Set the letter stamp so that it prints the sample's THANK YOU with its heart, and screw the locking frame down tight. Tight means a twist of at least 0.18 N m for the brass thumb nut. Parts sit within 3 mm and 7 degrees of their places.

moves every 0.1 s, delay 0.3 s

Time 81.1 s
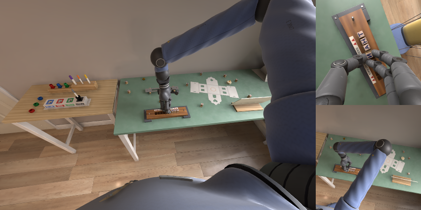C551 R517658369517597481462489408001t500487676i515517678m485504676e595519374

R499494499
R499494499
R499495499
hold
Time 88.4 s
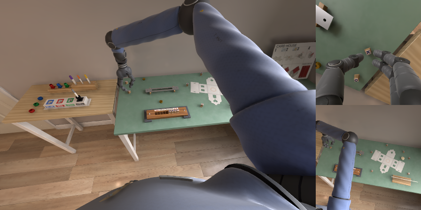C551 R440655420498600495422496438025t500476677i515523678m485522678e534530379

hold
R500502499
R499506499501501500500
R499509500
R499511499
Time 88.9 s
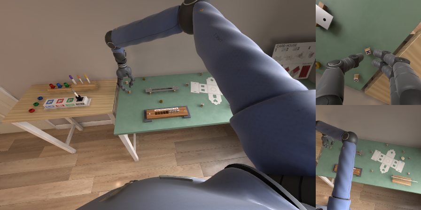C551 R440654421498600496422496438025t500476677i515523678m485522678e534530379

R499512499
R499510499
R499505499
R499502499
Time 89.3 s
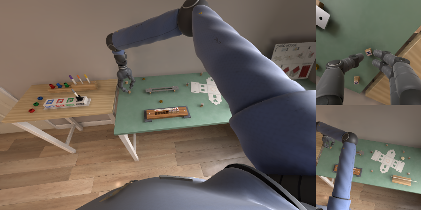C551 R440658421498600496421496438025t500476677i515523678m485522678e534533379

hold
hold
Rt500505500i500495500m500496501
R500499499t500506500i500494500
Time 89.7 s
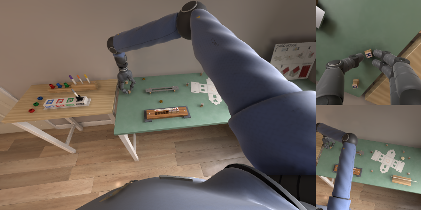C551 R440662421498600496421496438025t500476677i515523678m485522678e533535379

Rt500506500i500494500m500495500
Rt500506500i500494500m500494500
Rt500506500i500494500m500494500
Rt500503500i500498500m500494500
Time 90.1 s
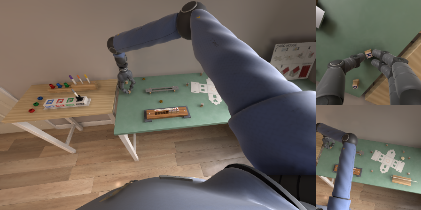C551 R440662421498600496421496438016t500480677i515519678m485519679e533535379

Rt500500499i500499499m500494499
Rm500494499
Rt500503499i500496499m500499500
Rt500507498i500494498m500498499
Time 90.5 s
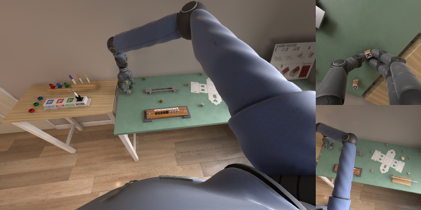C551 R440662421498600496421496438008t500484677i515516679m485513679e533535379

Rt500510497i500492498m500497498
Ri500491497m500496498
hold
hold
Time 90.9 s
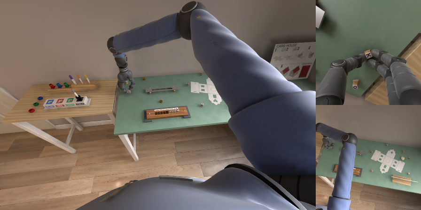C551 R440662421498600496421496438005t500485677i515516679m485509678e533535379

R499497498i500490496
R500493498
R505486495499499500500
R512479490499498500500
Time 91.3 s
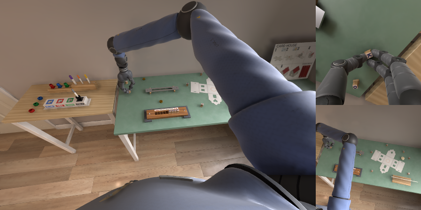C551 R440662421498600496421496438002t500486676i515516679m485506676e533535379

R524476481498495499500e524482501
R537478472496492498500e531478500
R545485466494491497500
R549492463494490497500
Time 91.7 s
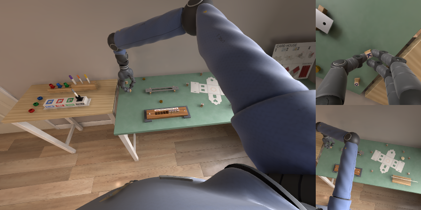C551 R444655418498600495423496436002t500486676i515516679m485506676e538532379

R551496462494489496500
R551499461494489496500
R550499461494489496500e531491497
R550499461494489495500e528490496
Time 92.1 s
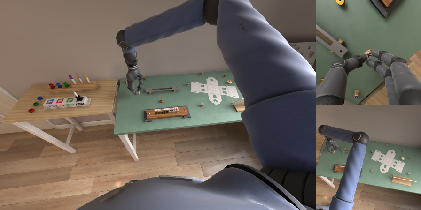C551 R464650403503599489433494426002t500486676i515516679m485506676e555523380

R551499461494489495500e527494496
R550500461494489495500e527494495
R548500463495490495500
R545501465495491495500
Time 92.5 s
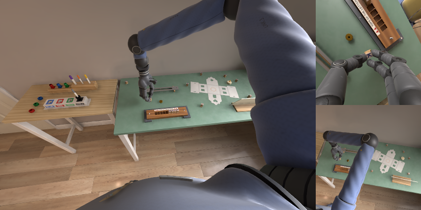C551 R487650386511598483445492417002t500486676i515516679m485506676e571518378

R535502473496493496500
R523505481497495497500
R511508490498497497500
R503508496
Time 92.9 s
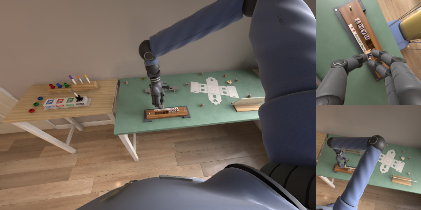C551 R507651371519596479457489410002t500486676i515516679m485506676e583515376

R500506499
R500503499
hold
hold
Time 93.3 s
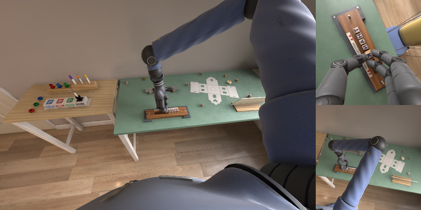C551 R512654367523595478460488409002t500486676i515516679m485506676e585517376

hold
R500501499501500501500
R502503499501501502500e508503499
R502504499e506501499
R500503499e502502500
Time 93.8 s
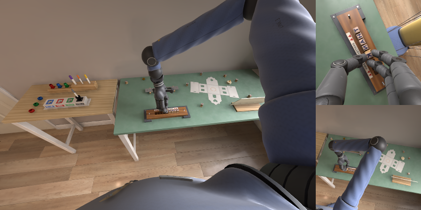C551 R512655368523595478460488409002t500486676i515516679m485506676e585518376

R499502498e501505501
R499501499
R498501500
R497500501
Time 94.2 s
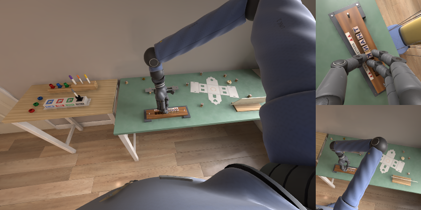C551 R513657367521595478460488409002t500486676i515516679m485506676e587518375

R497499501
hold
R499498499502500503500
R501499498504500506500
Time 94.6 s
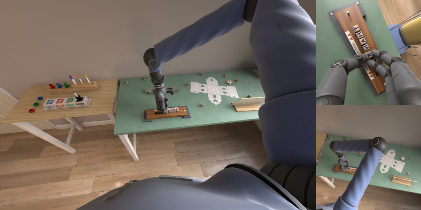C551 R512658368521595478460488409002t500486676i515516679m485506676e586519376

R503500497505500509500
R503500496506500510500
R503500496506500510500t500505498i500489496
R503501497505500509500
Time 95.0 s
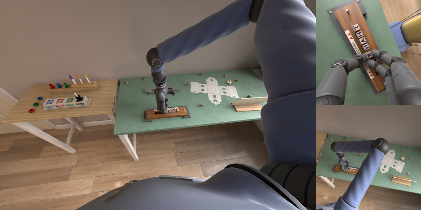C551 R512658368515597482460489409002t500486676i515516679m485506676e591519375

R499499499500500500500
hold
hold
hold
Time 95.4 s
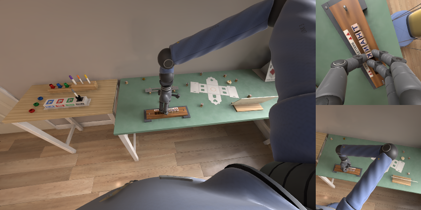C551 R513658367503599489462491408002t500487676i515516679m485506676e605522371

hold
hold
hold
Rt500502499i500495498
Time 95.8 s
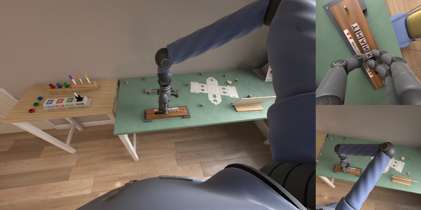C551 R513658367506599487461491408002t500486676i515516679m485506676e603521372

Rt500499500i500501500
Rt500498500i500502500m500502500
Rt500497500i500503500m500504500
Rt500496500i500503500m500505500
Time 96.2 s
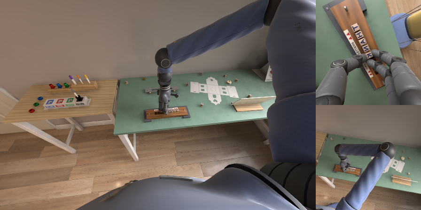C551 R513658367506599487461491408003t500486676i515517679m485506676e602521372

Rt500491500i500507499m500512501
Rt500489500i500505499m500512501
Rt500490501i500502500m500510502
Rt500492501i500499500m500506501
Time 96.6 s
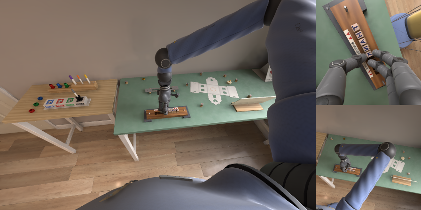C551 R513658367506599487461491408009t500483676i515520679m485510676e602521372

Rm500503501
R499498499
R499496499t500497502
R502490502500503500500t500500501
